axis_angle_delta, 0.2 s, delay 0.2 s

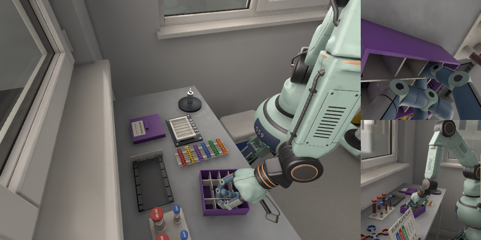R 376 195 41, 55 -17 -81, 78 -24 58, 14, tips 0 28 101, 7 4 146, -7 4 146. Base. Camera 565 369 595, -23 -68 -69, -95 32 -1

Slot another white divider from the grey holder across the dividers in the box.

position: 0.0 0.0 0.0; gripper: 2.8; thumb: 0.0 0.0 0.1; index: 0.9 0.5 0.0; middle: -0.9 0.5 0.0
